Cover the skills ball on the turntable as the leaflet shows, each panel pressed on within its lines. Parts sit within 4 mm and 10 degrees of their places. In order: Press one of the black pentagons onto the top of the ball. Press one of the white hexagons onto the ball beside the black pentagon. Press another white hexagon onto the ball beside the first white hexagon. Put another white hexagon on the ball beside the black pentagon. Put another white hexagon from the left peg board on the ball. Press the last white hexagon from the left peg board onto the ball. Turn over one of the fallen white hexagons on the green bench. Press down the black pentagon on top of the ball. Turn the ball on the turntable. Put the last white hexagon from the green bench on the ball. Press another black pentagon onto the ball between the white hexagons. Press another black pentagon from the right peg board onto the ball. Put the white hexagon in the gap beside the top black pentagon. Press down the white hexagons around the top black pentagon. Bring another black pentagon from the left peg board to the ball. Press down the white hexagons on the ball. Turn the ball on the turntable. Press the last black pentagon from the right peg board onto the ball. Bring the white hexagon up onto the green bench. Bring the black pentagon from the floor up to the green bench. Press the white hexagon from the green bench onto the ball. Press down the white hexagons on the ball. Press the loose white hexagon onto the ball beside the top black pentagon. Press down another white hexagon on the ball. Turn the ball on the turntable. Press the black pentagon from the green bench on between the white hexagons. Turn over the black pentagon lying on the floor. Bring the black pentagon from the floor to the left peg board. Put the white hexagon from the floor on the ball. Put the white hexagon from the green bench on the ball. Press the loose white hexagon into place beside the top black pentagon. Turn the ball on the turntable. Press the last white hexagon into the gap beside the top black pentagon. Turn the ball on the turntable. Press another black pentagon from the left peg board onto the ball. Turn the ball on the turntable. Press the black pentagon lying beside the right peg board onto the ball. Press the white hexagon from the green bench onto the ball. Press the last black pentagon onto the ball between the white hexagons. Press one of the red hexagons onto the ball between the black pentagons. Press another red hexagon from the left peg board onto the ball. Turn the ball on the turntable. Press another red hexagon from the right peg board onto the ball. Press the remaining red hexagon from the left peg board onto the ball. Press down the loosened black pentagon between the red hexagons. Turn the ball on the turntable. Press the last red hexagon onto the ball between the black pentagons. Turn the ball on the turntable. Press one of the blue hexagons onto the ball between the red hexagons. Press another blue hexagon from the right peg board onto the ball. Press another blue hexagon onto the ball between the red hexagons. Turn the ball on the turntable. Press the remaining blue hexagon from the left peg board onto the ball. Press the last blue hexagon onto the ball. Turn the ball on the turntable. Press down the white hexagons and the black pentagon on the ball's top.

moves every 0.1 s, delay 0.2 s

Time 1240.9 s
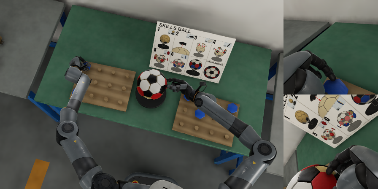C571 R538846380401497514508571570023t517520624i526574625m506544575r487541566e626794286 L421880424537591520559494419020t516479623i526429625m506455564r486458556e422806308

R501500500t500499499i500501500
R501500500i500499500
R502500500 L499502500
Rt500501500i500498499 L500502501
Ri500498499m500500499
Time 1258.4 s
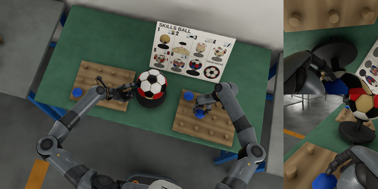C571 R584881353495591459403506525020t516521623i526571625m506545564r486543556e621811286 L496852378592481534473407523020t517479624i526429625m506456569r487459561e406805292

Rt502513498i499488497 L502500500t500501500i500498500m500500504r500501503
Li500497500m500500504r500500504
Lm500500504
Rt502512498 Lt500501500m500500502
Ri499489497 Li500497501
Rt502511498 Lt500502500i500496501
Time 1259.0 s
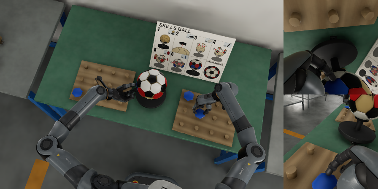C571 R584881353495591459403506525020t516521623i526571625m506545564r486543556e621811286 L496853378592481534473406523021t517480624i526429624m506456574r487460566e406805292

Ri499490498
Ri499489498 Li500495501
Ri499489497 L503500500t501500500
L504500501t500499500i500495501
Ri499490497 L505500501i500494500
Rt502511498i499490498 L506499501
Rt502513497i499488497 L507499501i501493501
Rt502514497i499487497 L507499501
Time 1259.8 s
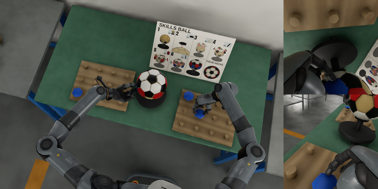C571 R583881353495591459403506525020t516521624i526571625m506545564r486543556e621811286 L496852379592482534473406523022t517481624i526429624m506456575r487459567e406805292

L507499501i501492501
Rt501509498i499491498 L508499501i501492501
R502501500t502505499i500495499
Rr500500501 L508499501i501491502
Rt502506499i500494499m500500501
Rt501507499i500493499 L508498501500501501500i501490502
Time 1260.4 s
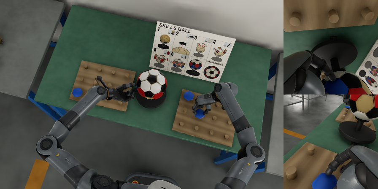C571 R583881353495591459403506525021t516521623i526571625m506545564r486543556e621811286 L496852379592482534473406523022t517481624i526429624m506456575r487459567e406804292

Rt501508499 L508498501500501503500
Rm500500499 L508498501500501504500i501489501
Rt501507499r500500499 L508499501499501503500i501489501
L508499501499500502500
R501501501t501506499i500494498 L507500500
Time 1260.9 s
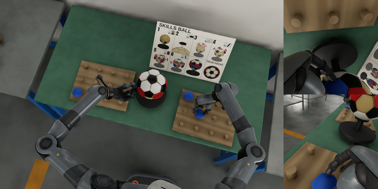C571 R583881353495591459403506525020t516521623i526571625m506545564r486543557e621811286 L496852379593487534479405523022t517480623i526428625m506456575r487459567e406802292

Rm500500501r500500501 Li501489500
Rt501505499i500495499
Rt501507499i500493499 Lt499502500
L508500500500501502500i500495501
Rr500500499 L507498501500501504500i499506500
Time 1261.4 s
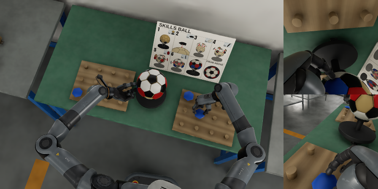C571 R583881353495591459403506525020t517521623i526572625m506545564r486543557e621811286 L496852379593488534479405524026t517481623i527420625m506456575r487459567e406801293

Rm500500499 Lt499500501i499509500
hold
L508498500t499500501
hold
hold
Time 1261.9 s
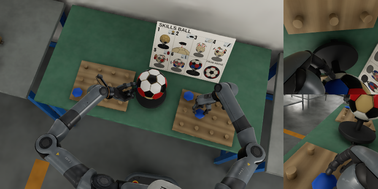C571 R583881353495591459403506525020t516521623i526571625m506545563r486543556e621811286 L496852379594490534482405524024t517481624i526426625m506456575r487459567e406801293

hold
L506499500
L504500500t498500500
L502500500
L501500499t498499500
R501501500 L500500499
Rm500500501 L500501499
R500501500t501509499i499491498 L498501499
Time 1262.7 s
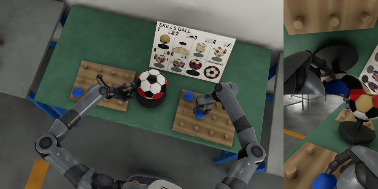C571 R584881353494591459403506525020t516521623i526572625m506545563r486543556e622811286 L496852379594491534482405524024t517482624i526426625m506456575r487459567e406801293

Rt501510498i499490497 L497501499t499498500
Rt501512498i499488497m500500499
Rt501513497i499487497 Lt501499500
Rt502515496i499485496 Lt501500500
hold
Rt502515497
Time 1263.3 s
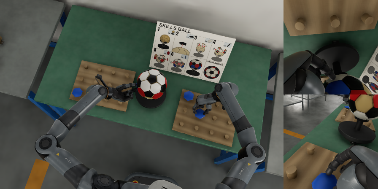C571 R584881353494591459403506525020t516521624i526571625m506545563r486543556e621811286 L495853378594491533483404524023t516480624i526426625m506456575r487459567e406801292

R500499500t502516497 L499500500
R501497500 L498500500
R500493500t502514498i499487497 L496501500
R498488499501500499500t502508499i500492499 L494501499
R495484499503499498500t502505499i500494499 L491501498500500501500
R491481498506499498500i500495499m500500501r500500501 L487502498501501501500
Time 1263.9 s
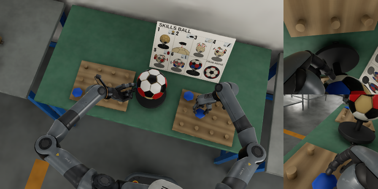C571 R584879353494591459403506525020t516522623i526571625m506545563r486543556e622811286 L494853378594491533483404524023t516480624i526426625m506456575r487459567e405800292

R486479496511498496500t501504499m500500502 L478502498503503504500
R481478494515497494500t501504499i500496499m500500503r500499502 L470502498506505507500t500501500
R474477492518497493500t501505499i500495499r500499502e518481483 L464502499509508511500
R468478491520497492500t501506499i500494499e515481485 L461503499512510514500
R463479491520497492500t501507499i500493499m500500499r500501500e511484488 L456501500515512517500
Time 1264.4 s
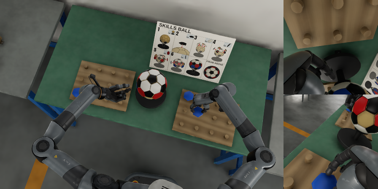C571 R578869352502597474403508523020t516521623i526571625m506545565r486543557e629805280 L484854377596495529489403520023t516481624i526426625m506456575r487459567e403799289

R460480490520497492500r500501499 L451502500516513518500
R458481491520496492500m500500498r500501498 L448501501516513519500
R457485491520496492500 L448502501516513519500
R457487492519497493500 L448502502517513519500
R458488493519497493500 L449503501517513519500
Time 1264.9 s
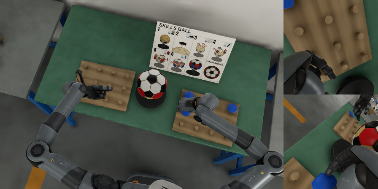C571 R558858348518598512404515522020t516521623i526571625m506545565r486543558e634797275 L458857377597521510522403491023t516481624i526426625m506456575r487459567e400793284

R458489494519497493500t501506499i500494498 L450503501516513519500
R457490494520497493500m500500501r500500501 L452503502516513519500
R457492495521496492500t501507499 L456505502516513518500
R458493497521496491500t501510498i499491498m500501500 L459506503517513518500
R461495499521497492500t502514497i499487497m500500499r500500499 L464508503517512519500
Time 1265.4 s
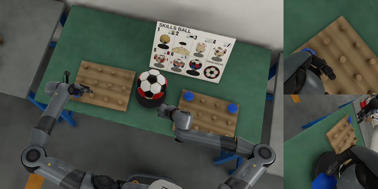C571 R535851346529583547405521523020t516521623i526571625m506545564r486543557e626803284 L430859377585553498546425453023t516481624i526426625m506456575r487459567e397788278

R464497500521497492500t502516497i499485497 L468509502517512519500
R469499502522496491500t503518496i499483495 L476511502516513519500
R473501505521496492500e470505515 L482513503516513519500
R480503507519497493500t503515497i499485496 L489514503515511517500e499496495
R487504507517497493500t502509498i499491498 L495513502513510514500e499499498
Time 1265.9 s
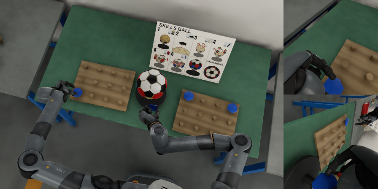C571 R514848346537553577407526526020t515522623i526571625m506545564r486543557e608811296 L410865379561580502551463422023t516481624i526426625m506456575r487459567e396786273

R493504508514497494500t502507499i500493499 L501511503510507510500
R497504509511498496500t502504499i500496499 L504512502506505506500
R500505509507499497500m500500501r500499501 L505509502504503503500
R502504509504499498500m500500502r500499502 L504507501
R502502505t501506499i500495499 L503504500
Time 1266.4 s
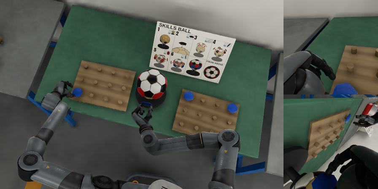C571 R508849351537524590409529530020t516521623i526571625m506545564r486543556e598812300 L407872381541590511542492410023t516481624i526426625m506456575r487459567e395787272

Rt501507499i500493499 L501501500500500500500
R501500500m500500499r500501499
hold
R500501501m500500498 L501501500
R501504504502501500500r500500499 L504504501
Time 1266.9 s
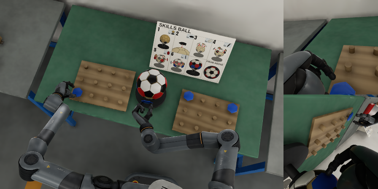C571 R508850354537520591409529530020t516521623i526571625m506545565r487542558e599813300 L408874382540591513541494409023t516481624i526426625m506456575r487459567e395789272

R503506507504501500500 L507508503500499500500
R503506509504501500500 L508510504
R503506508503502500500 L507510503
R502504506 L503507502
R501500504 L501505500
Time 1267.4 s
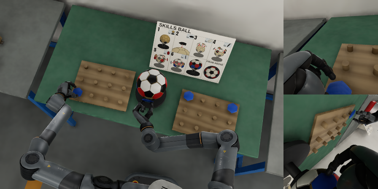C571 R509852356538516591410528533020t516521623i526571625m506545563r486543557e598814300 L410878383540591513542494409023t516481624i526426625m506456575r487459567e395792273

L500504499
L500504500
L500503500
hold
Lt500496500i500504500
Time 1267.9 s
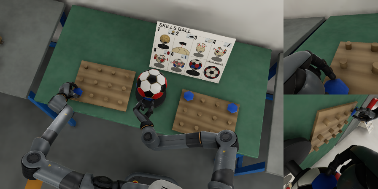C571 R510852358539515591410527534020t516521623i526571625m506545563r486543557e598814300 L411880383540591513542494409024t517481624i526426625m506456575r487459567e396794274

Lt500495499i499506499
Lt501487498i499513497m500500497r500500498
Lt501480496i498519495r500500497
Lt501481496m500500497
Lm500500497r500500497
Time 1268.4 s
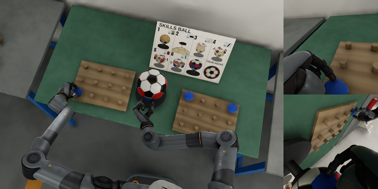C571 R510852358539515591410527534020t516521623i526571625m506545563r486543557e598814300 L411880383540591513542495409020t517479624i526429625m506456574r487459566e396794274

Lt502484497i499515496m500500497r500500497
Lt502487498i499512497m500500497
Lt501490498i499509498m500500497r500500497
Lt501494499i500506499m500500497
R499500501500500501500 Lt501495499i500504499m500500497r500499498
R499500502500501501500 Lt501496499m500500499
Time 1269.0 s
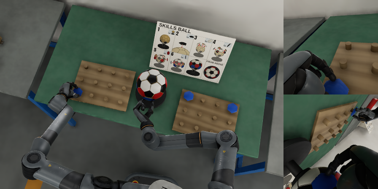C571 R510852358539515591410527534020t516521623i526571625m506545563r486543557e598814300 L411880383540591513542494409019t516479624i526429625m506456568r487459560e396794274

R499500502 Lm500500501r500499501
R500500502 Lt500494499i499506499
R500500503 Lt500489498i499510497m500499500r500499500
R501500503 Lt501484497i499515496m500499498r500500498
R501500502 Lr500499497
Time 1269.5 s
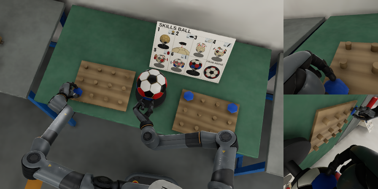C571 R510852359540515590410527535020t516521623i526571625m506545563r486543557e597815300 L411880383540591513542494409020t517479623i526429625m506456567r487458560e396794274

R501499502 Lt502483497i499516496m500500498
R500499502 Lm500500498
Lt502484497i499515496r500500499
R500500502t501508499i499492498 Lt501486497i499513497
Rt501510499i499491498 Lt501489498i499511498
Rt501512498i499489497 Lt501490498i499510498
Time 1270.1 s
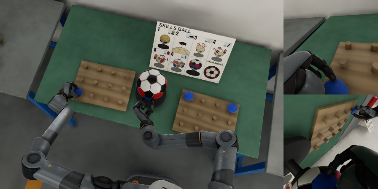C571 R510852360540515590410527535021t516521623i526571625m506545563r486543557e597815300 L411880383540591513542495409020t516479624i526429625m506455564r486457557e396795274

Rt501513498i499488497 Lt501491498i499509498
Lt501494499i500507498
R500501501503498499500t501509498i499492498 Lt501495499i500506499m500500501r500500501
R501501501507496498500t501507499i500494499 Lt501494499
R501502500509495497500t501505499i500496499m500500501 Lt501490498i499510498
R501503500508495497500t501504499i500497499m500500502r500499502 Lt501488498i499512497
R500502500505497498500t501503500i500498500m500499503r500499503 Li499511497m500500499r500500499
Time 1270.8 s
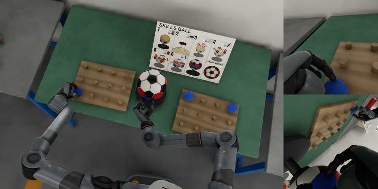C571 R510852360537508593410526534020t516521623i526571625m506545563r486543557e598815300 L411880383540591513542494409020t517479623i526429625m506455564r486457557e396795274

Rt501502500m500499504r500499504 Lt501489498
R500500501i500499500m500499504r500499503
Rt500501500m500500503r500499503
Rm500500502
Ri500500499m500500503r500500502
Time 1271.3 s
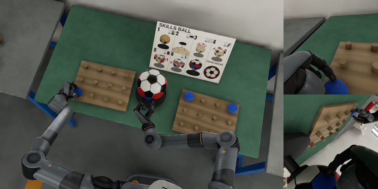C571 R510852360534501594409526532020t517521624i526571625m506543568r487541561e598815299 L411880383540591513542495409020t517479623i526429625m506455564r486457556e396795274

R500500502t500499500i500501500m500500504r500500503 Lt501488498i499512497
Ri500502500m500500505r500500504
hold
hold
R501500503500499500500
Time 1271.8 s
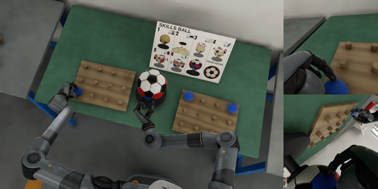C571 R510852360534501594409526532021t517520624i526571624m506543574r487541565e598815299 L411880383540591513542495409020t517479623i526429625m506455564r486457556e396795274

R501500504499499500500i500502501
R501499505499499500500
R502499506499498500500i500503501
R503499507499498500500
R503499508i500504501e503492502
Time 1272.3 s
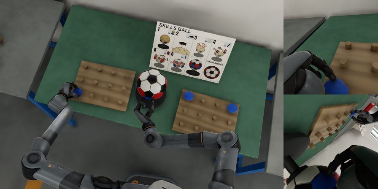C571 R510852360532503595408527530021t517519624i526571625m506544575r487541566e599815299 L411880383540591513542495409020t516479623i526429625m506455564r486457556e396795274

R502499508500499500500e501493502 Lt501489498i499511497
hold
Ri500505500
hold
Lt502487498i499513497
R501500506501501500500i500505500
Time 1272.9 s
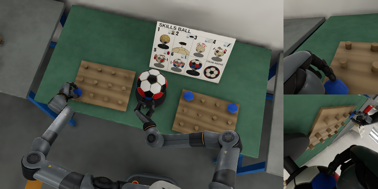C571 R510852360530504595408527528021t517520623i526571625m506544575r487541566e600813299 L411880383540591513542495409020t516479623i526429625m506455564r486457556e396795274

R500501504
R500501502501501500500
R499501500501502500500 Lt501488498i499511498
R499502499t499499500i501505501 Lt501489498i499510498
R499502499t499500500i500502501m500500499 Lt501490498i499509498
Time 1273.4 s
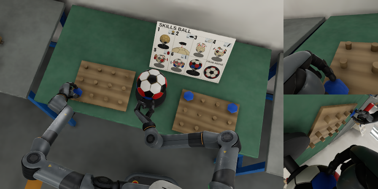C571 R510852360533502594409526531021t517521623i526573624m506544575r487541566e599814300 L411880383540591513542494409020t516479624i526430625m506455564r486457556e396794274

R499501499t500501500i500498500r500500499 Lt501491498i499507498
Ri500496500 Lt501493499i499506499
Rt501500500m500500501r500500501 Li500505499m500500501r500500501
Rt500499500 Lt501491498i499508498
R500501500 Lt501490498i499509498
R500501499
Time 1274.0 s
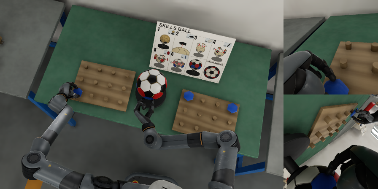C571 R510852359533502594409526532021t517521623i526573625m506543575r487541566e598814300 L411880383540591513542494409020t516479624i526430625m506455564r486457557e396794274

R499501498 Lt501488498i499511497m500500499r500500499
R499501496 Lt501487498i499512497
R498502494
R498502491
R497502488
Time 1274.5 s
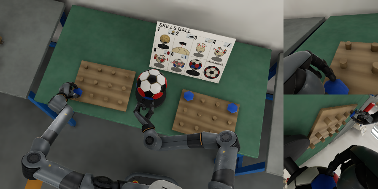C571 R509853358533502594409526532022t517520623i526573625m506544575r487541567e598815299 L411880383540591513542494409020t516480623i526430625m506455564r486457556e396794274

R498503482498502503500
R501504478496504506500t500499500i500501500 Lt501488498i499510498
R506503479493507511500e504512493 Lt501489498
R511502484490509515500e507510492 Li499509498
R516501490488511518500t500499500 Lt501490499
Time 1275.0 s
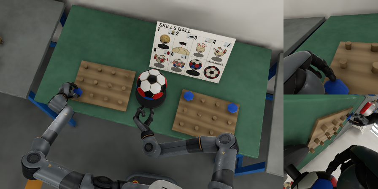C571 R509855348537509593409522534023t517519623i526573625m506544575r487541567e598819298 L411880383540591513542494409020t516479623i526430625m506455564r486457556e396794274

R522499495487512519500 Lt501491499i499508498
R527499501487511519500 Lt501492499i499507498
R531499506487511519500
R534498510487512520500 Lt501493499i499506499m500500501r500500501
R537498514487512520500e531494479 Lt501491498i499508498
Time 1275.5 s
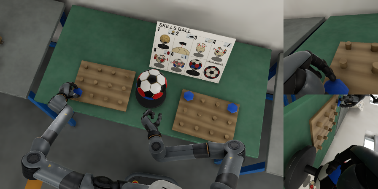C571 R521856344545544578414500550024t517519623i526574625m506544575r487541567e607824291 L411880383540591513542494409020t516479624i526430625m506455564r486457556e396794274

R540499518487512519500e531489479 Lt501489498i499509498
R541499520487512519500 Lt501490498m500500499
R541500522487511520500 Lt501488498i499511498r500500499
R542501524487511520500 Li499511497
R542502526487512519500
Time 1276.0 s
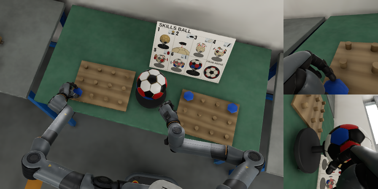C571 R542856352537577552430486570024t517518623i526574625m506544575r487541567e624821279 L411880383540591513542494409020t516479624i526429625m506455564r486457557e396794274

R540503527487512519500
R538505526487511519500e512484491
R536506525487511520500e508486495
R533507525487512520500
R529510523486512520500 Lt502487497i499512497
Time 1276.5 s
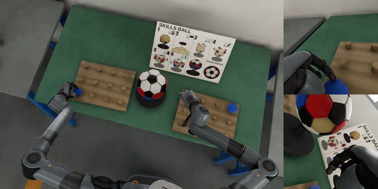C571 R564859365513596524454484587024t517518623i526574625m506544575r487541567e633813270 L411880383540591513542494409020t516479624i526429625m506455563r486457556e396794274

R524512521487511520500
R519514518487511519500
R513515514488511517500 Li499513497
R507516510489510516500 Lt502485497
R502517507492508513500 Li499514496
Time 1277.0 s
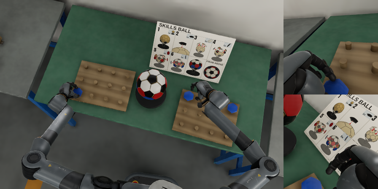C571 R576865376478598499479496598024t517518623i526574625m506544575r487541567e633811271 L411880383540591513542494409020t516479623i526429625m506455563r486457556e396794274

R498517504494506509500
R496515502496503505500
R494512501498501502500
R496507500
R498502500500501500500
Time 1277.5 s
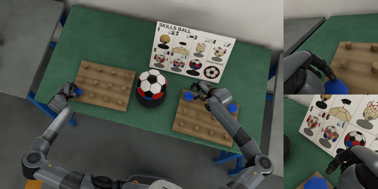C571 R575873378460591491489505599024t517518623i526574625m506544575r487541567e630816274 L411880383540591513542494409020t516479623i526430625m506455563r486457556e396794274

R500500500
R500500500500500500500
hold
R499501500
R496505500
R493509500
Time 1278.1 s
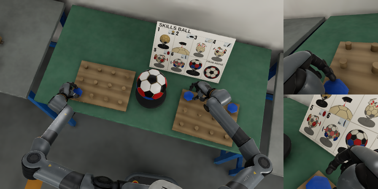C571 R575874378459591491490506599024t517518623i526574625m506544575r487541567e629817275 L411880383540591513542494409020t516479623i526430625m506455563r486457556e396794274

R492510500
R493510500
R495508500
R498506500
R500505500
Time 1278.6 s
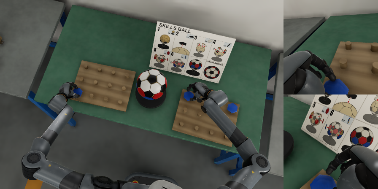C571 R572879378459591491490506599024t517518623i526574625m506544575r487541567e627819275 L411880383540591513542494409020t516479623i526429625m506455563r486457556e396794274

R500505500
hold
hold
Rt500503500i500497500 Lt502484497
Rt500504500i499496499
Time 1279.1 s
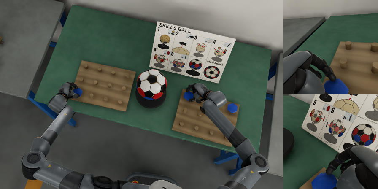C571 R571881378459591491490505599023t517519624i526573625m506544575r487541567e627820275 L411880383540591513542494409020t516479623i526429625m506455563r486457556e396794274

Rt501511499i499489498m500500497r500500497
Rt501518497i498482496
Rt501518496i498482495m500500497r500500497
Rm500500497r500500497
Rt502516497i499484496m500500497r500500497
Rt502514497i499486496m500500497r500500497
Rt502512498i499488497m500500497r500500497 Lt502486498i499514497
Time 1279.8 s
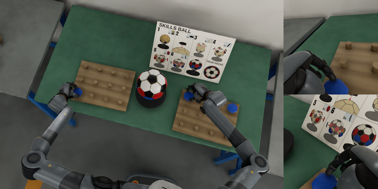C571 R571881378459591491490505599020t516521624i526571625m506544571r487541563e627820275 L411880383540591513542494409020t516479623i526429625m506455563r486457556e396794274

Rt501510498i499490498m500500497
R500500500t501509498i499491498m500500497r500501497
R500498501t501508498i499492498m500500497 Lt501487497i499512497
R500493502501499500500t501506499i499494499m500500497r500501498 Lt501490498i499509498
R501488503502499499500t501503499i500496499m500501499 Lt501493499i499507499
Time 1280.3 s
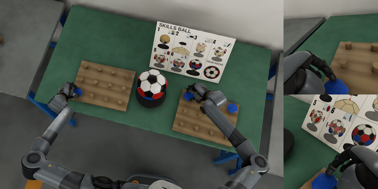C571 R571880377459591491490506599020t516521623i526571625m506544566r487541558e627820275 L411880383540591513542494409020t516479624i526430625m506455563r486457556e396794274

R502481507506499498500m500501501r500500501 Lt501494499i499505499m500500501r500500501
R503476513510497496500 Lm500500502
R504474518514495494500t501506500i499495499m500500501e503491501 Lt501495499i500504499r500501502
R505473521518494493500t501507499i499494498e503493501 Lm500501503r500501502
R505471522521493492500t501509499i499492498m500500499r500501499e502496500 Lt501494499i500506499
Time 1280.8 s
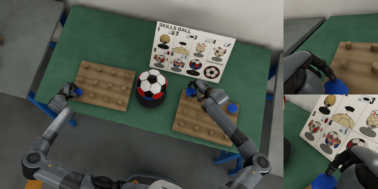C571 R573871382464593500486494599021t516520623i526571625m506545566r487542558e628818275 L411880383540591513542494409020t516479624i526429625m506455565r486457557e396794274

R503470522523492491500t501510498i499491498m500500498 Lt501490499i500509498m500500501
R501471520523491490500t502512498i499489498r500501498 Lt501487498i499512497m500499498r500499499
R500473516522491489500t502514497i499487497
R498472514522490489500t503516497i499485496 Lt501488498i499511497m500500498r500499498
R495473511522489489500i499484495 Lt501490498i499510498
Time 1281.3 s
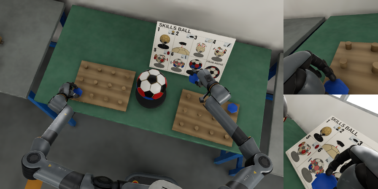C571 R575855395477591534468460586020t516521623i526571625m506545564r486543557e629815276 L411880383540591513542494409020t517479624i526429625m506455566r487458558e396794274

R493474508522489489500i499485496 Lt501491498i499509498m500500499
R492476505521489489500t502514497i499486496 Li499508498
R490477503521488488500t502513497i499488497 Lt501492499
R488478500520487488500t502512497i499489497 Lt501491499
R487480497520487488500t502511498 Lt501488498i499511497
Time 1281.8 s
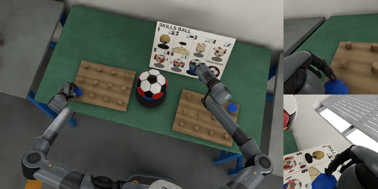C571 R572840400485575565441440555020t515521623i526571625m506545564r486543556e629816275 L411880383540591513542494409020t516479623i526429625m506455564r486457557e396794274

R486483494519487488500 Lt501487498
R485486491519486487500t502513498i499488497
R483488489518485487500t503514498i499487497 Li499512497
R483492487518485487500t503515497
R483495485517485487500t503514497
